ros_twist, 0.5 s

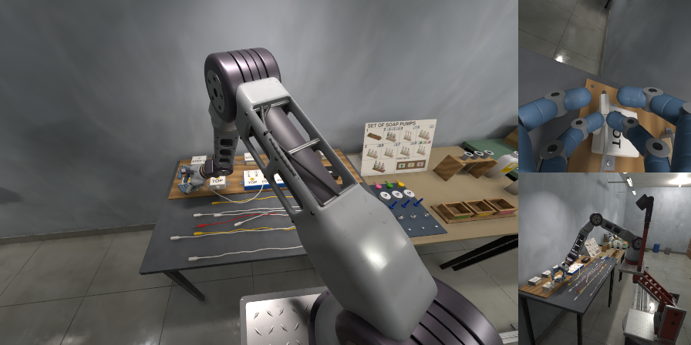R 778 470 117, 20 80 -56, 87 12 48, 22, tips 18 -19 131, 18 19 130, -18 9 146, -18 -9 146. Base. Head -6 45. Camera 231 182 692, 71 -7 -70, -10 -100 0

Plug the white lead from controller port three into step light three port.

twist: {linear: {x: 0.064, y: 0.043, z: 0.073}, angular: {x: -0.29, y: -0.65, z: 0.15}}
gripper: {position: 0.022}
thumb: {thumb_x: 0.000, thumb_y: 0.000, thumb_z: 0.000}
index: {index_x: 0.000, index_y: 0.000, index_z: 0.000}
middle: {middle_x: 0.000, middle_y: 0.000, middle_z: 0.000}
ring: {ring_x: 0.000, ring_y: 0.000, ring_z: 0.000}
cmd_vel: {linear: {x: 0.000, y: 0.000}, angular: {z: 0.000}}
head: {pan: 0.00, tilt: 0.00}
